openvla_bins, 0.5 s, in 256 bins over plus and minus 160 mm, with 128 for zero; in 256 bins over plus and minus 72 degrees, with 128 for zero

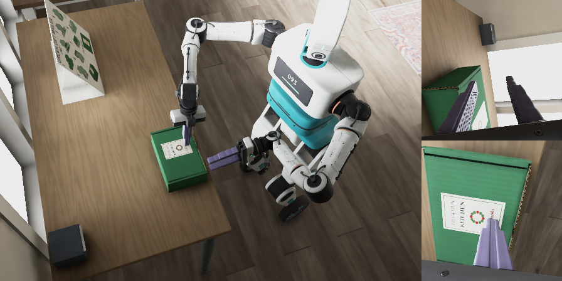R -100 6 1650, -9 71 70, 93 -19 31, 0. L 5 89 1556, -93 35 -8, -10 -47 -88, 50. Base. Camera 1514, 6 -53 -85

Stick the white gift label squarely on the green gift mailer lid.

128 134 139 128 128 128 0 128 128 128 128 128 128 100 128 128 128
